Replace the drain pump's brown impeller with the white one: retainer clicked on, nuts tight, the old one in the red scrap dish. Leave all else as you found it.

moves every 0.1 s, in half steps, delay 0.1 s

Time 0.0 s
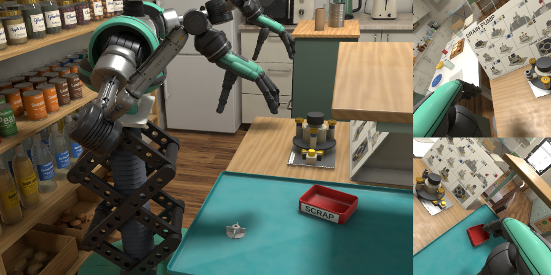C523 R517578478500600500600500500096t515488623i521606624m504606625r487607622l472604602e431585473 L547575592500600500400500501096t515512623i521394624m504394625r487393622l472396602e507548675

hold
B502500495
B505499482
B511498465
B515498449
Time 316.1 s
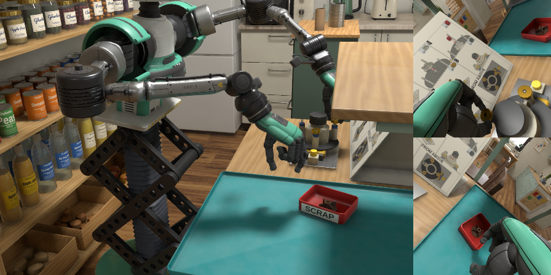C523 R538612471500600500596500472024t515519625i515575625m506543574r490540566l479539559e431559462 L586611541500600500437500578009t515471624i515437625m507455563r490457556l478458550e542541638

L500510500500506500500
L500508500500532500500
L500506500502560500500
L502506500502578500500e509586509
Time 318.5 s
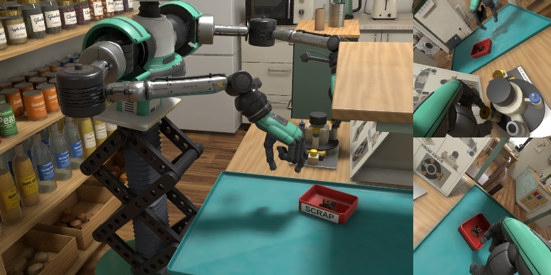C523 R538612471500600500596500472024t515519625i515575625m506543574r490540566l479539559e431559462 L586612541500600501498499600012t515471624i515433625m507455563r490457556l478458550e544561636

L542496473t500501500m500500501
L531498508500496500500m500501502r500501501l500501501
L506500549t500501500m500501503r500502502l500502502
L478500544i500499500m500501506r500501504l500501503
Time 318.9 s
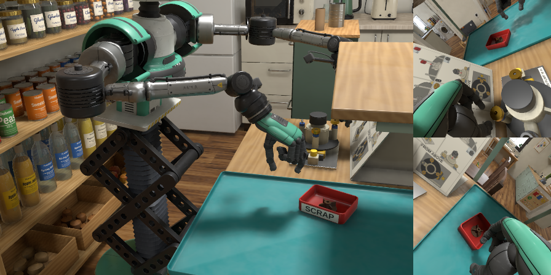C523 R539613470500600500596500472024t515519625i515575625m506543574r490540566l479539559e431559462 L592612543500600501490499599013t515472624i515433625m507456565r490458557l478459551e544561636

L455498506t500502500m499500503r500501503l501501506e502490531
L444498493i500499501m499502504r500501506l501501505e501486524
L444500495500502502500m500501504l500500503e501490524
L463500471i502508499r500500504l500500502
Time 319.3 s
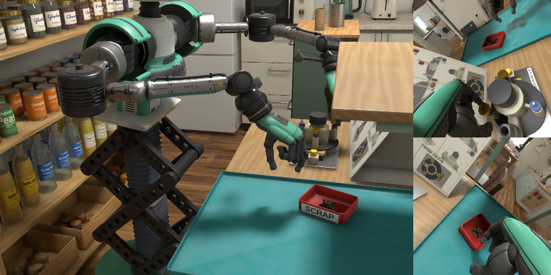C523 R539612471500600500596500472024t515519625i515575625m506543574r490540566l479539559e431559462 L582612543500600500490500599017t515474624i514426626m506458570r490460563l478460557e544559643

L493498447i502508499r500500502
L523500461i500502500m500499502
L545502496r500500501
L558500507t497499500i499499500l501501501
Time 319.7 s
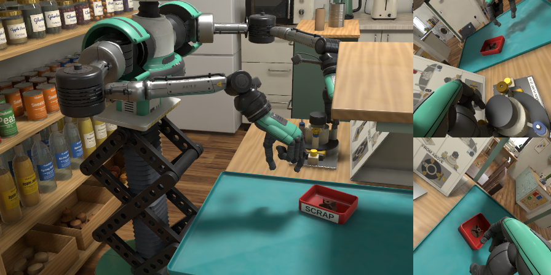C523 R538612471500600500596500472024t515519625i515575625m506543574r490540566l479539559e431559462 L584612537499600500490500600017t524477624i515432626m507457573r490460565l478460558e544560634

L562500506t490498500
L539502529t489494500
L507502555t493494499e505494559
L476500543t499499500m499500501
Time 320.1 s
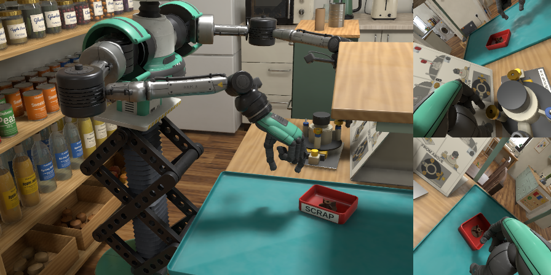C523 R539613471500600500596500472024t515519625i515575625m506543574r490540566l479539559e431559462 L592613543500600500490500600015t512474624i515432625m507457573r490460566l479461559e544561636

L455496506t502501500
L440498493t503501500i501502500
L436498492
L461498471i502508499
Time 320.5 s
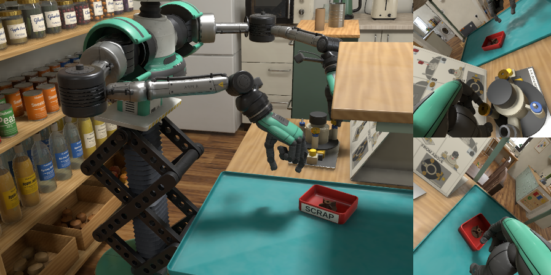C523 R539612471500600500596500472024t515519625i515575625m506543574r490540566l479539559e431559462 L582612543500600500490500599018t515475624i514427626m506457574r490460566l479461559e544560643

L493498445i501508498
L523500461i500502499
L545502496i499499500
L558500507
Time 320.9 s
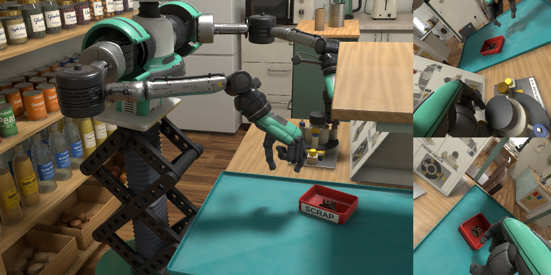C523 R538612471500600500596500472024t515519625i515575625m506543574r490540566l479539559e431559462 L584612537499600500490500600017t523477625i515433625m506457574r490460566l479461559e544561634

L561500500t491498500
L543502493t488493499
L517502492t492490498
Lt499497499
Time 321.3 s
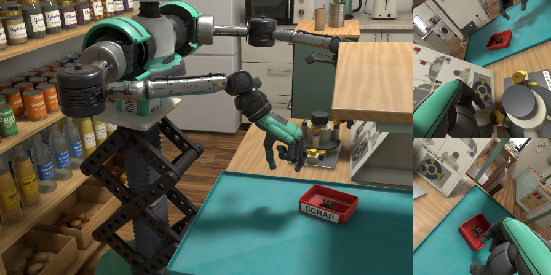C523 R539612471500600500596500472024t515519625i515575625m506543574r490540566l479539559e431560462 L593613536499600500490500600015t513474624i515432625m506457574r490460566l479461559e543562628

Lt502500500
hold
hold
hold
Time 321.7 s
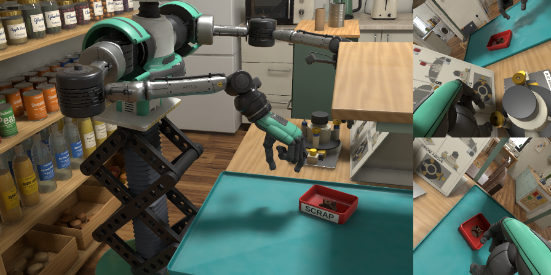C523 R538612471500600500596500472024t515519625i515575625m506543574r490540566l479539559e431559462 L592612537500600500490500600014t514474624i515432625m506457574r490460566l479461559e543562628

L500500502
L500498502
hold
hold
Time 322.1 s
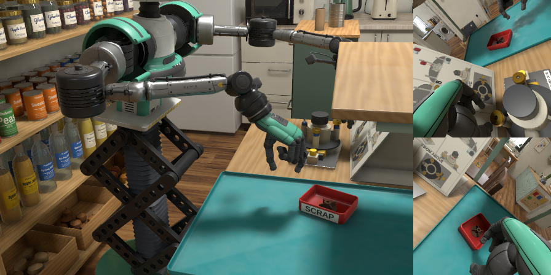C523 R538612471500600500596500472024t515519625i515575625m506543574r490540566l479539559e431559462 L592612537500600500490500600014t514474624i515432625m506457574r490460566l479461559e543562629

hold
L502500532500508500500e505494525
L501498559500514500500
L483498542500512500500
L459500507
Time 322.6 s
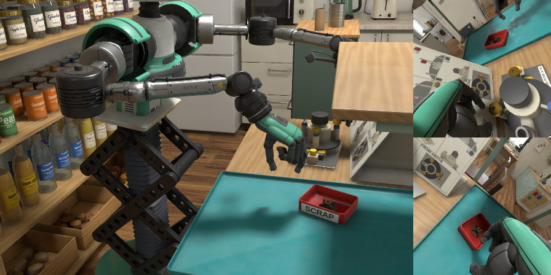C523 R538612471500600500596500472024t515519625i515575625m506543574r490540566l479539559e431559462 L592612544500600500496500600014t514474624i515432625m506457574r490460566l479461559e544562636

L448500497
L444500499
L461500475i502508499
L488498448i502508499
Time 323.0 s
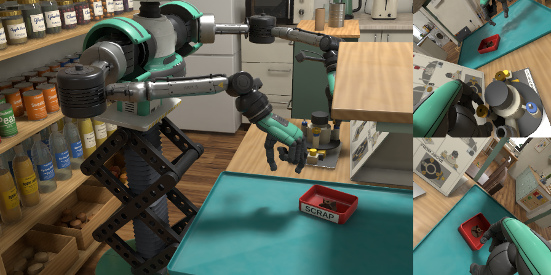C523 R538612471500600500596500472024t515519625i515575625m506543574r490540566l479539559e431559462 L583612543500600500497500600016t515474624i515429626m506457574r490460566l479461559e544561640

L519500460i500502500
L543502493
L558500501
L561500500t491497500
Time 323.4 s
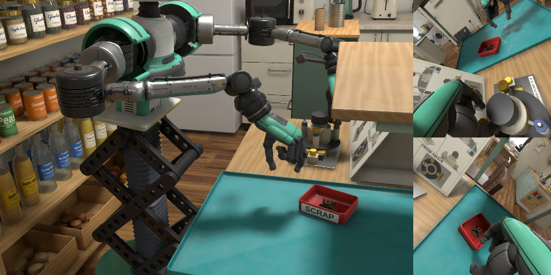C523 R538612471500600500596500472024t515519625i515575625m506543574r490540566l479539559e431559462 L586612538499600501497499600020t523479625i515432625m506457574r490460566l479461559e543562630

L539502525t490492499e500496498
L509502556t497495499
L480498544t501499500
L455498508
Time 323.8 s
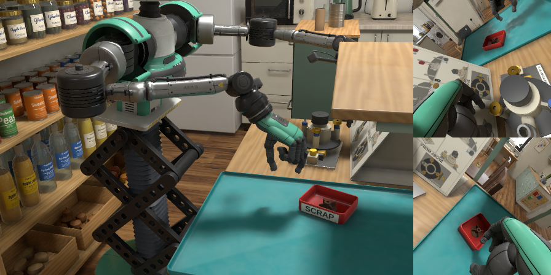C523 R539612471500600500596500472024t515519625i515575625m506543574r490540566l479539559e431559462 L593612544500600500497500600014t513474624i515432625m506457574r490460566l479461559e544562635

L446498497
L443498501
L463500477i502508499
L490498448i501508499e499496447
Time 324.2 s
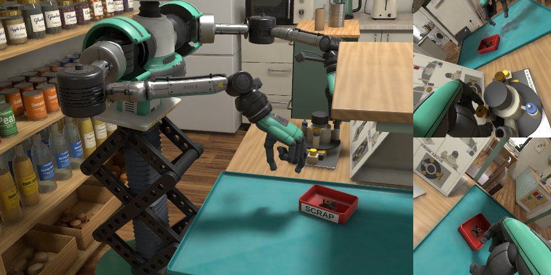C523 R538612471500600500596500472024t515519625i515575625m506543574r490540566l479539559e431559462 L583612543500600500497500600016t515474624i515429626m506457574r490460566l479461559e544561640

L519500458i500502500e497498443
L543500491i499500500e498500466
L556500503
L560500502t492498499i500499500
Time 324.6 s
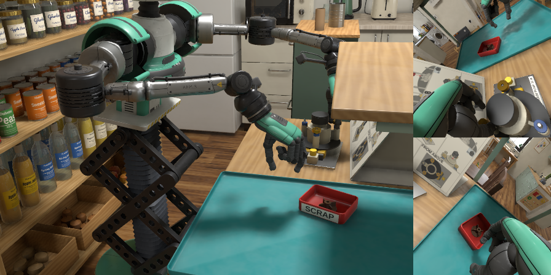C523 R538612471500600500596500472024t515519625i515575625m506543574r490540566l479539559e431560462 L586612537499600501497499600019t523479625i515432625m506457574r490460566l479461559e543561630

L539502525t490492498
L509504554
L480498544t500499500
L457496509
